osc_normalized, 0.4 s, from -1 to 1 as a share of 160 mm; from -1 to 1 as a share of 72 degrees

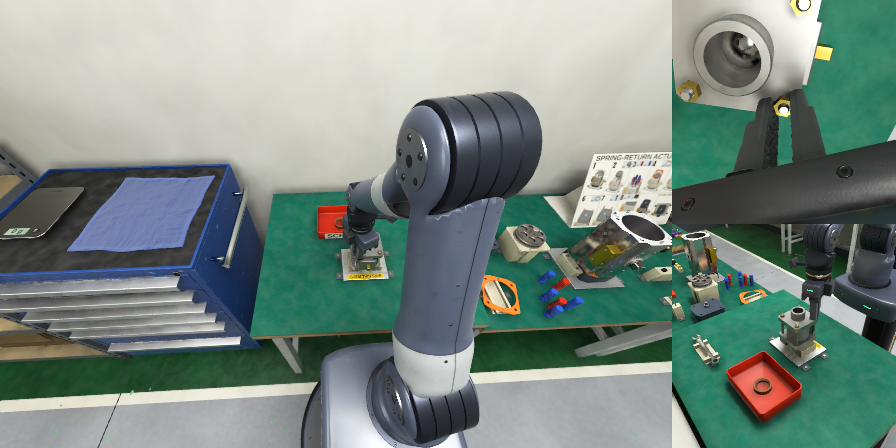R 423 65 140, 0 0 -100, -90 -44 0, 13. Base. Head -3 50. Camera 18 150 753, 64 -3 -77, -5 -100 0

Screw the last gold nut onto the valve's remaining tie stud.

[0.003, 0.001, -0.007, 0.000, 0.001, -0.661, 0.83, 0.000, 0.000, 0.000, 0.000, 0.000]
